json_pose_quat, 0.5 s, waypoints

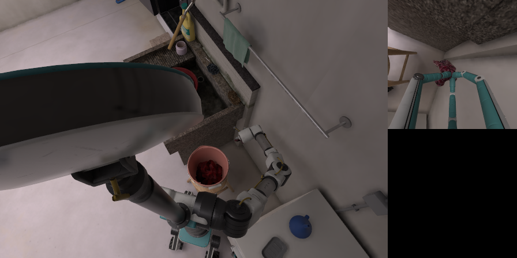R 668 -189 639, 41 2 -91, 52 -82 22, 1, tips 0 -10 199, 3 2 200, -7 5 199. Base. Camera -53 -150 2230, 39 19 -90, 27 -96 -9
{"arm": {"position": [0.668, -0.189, 0.639], "rotation": [0.052, 0.933, 0.292, 0.205], "gripper": 0.001, "thumb": [0.000, -0.010, 0.199], "index": [0.003, 0.002, 0.200], "middle": [-0.007, 0.005, 0.199]}, "base": [0.000, 0.000, 0.000]}

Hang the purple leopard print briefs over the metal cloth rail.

{"arm": {"position": [0.651, -0.190, 0.772], "rotation": [0.064, 0.923, 0.276, 0.261], "gripper": 0.074, "thumb": [0.000, 0.030, 0.178], "index": [-0.046, -0.026, 0.164], "middle": [0.041, -0.023, 0.166]}, "base": [0.000, 0.001, 0.000]}
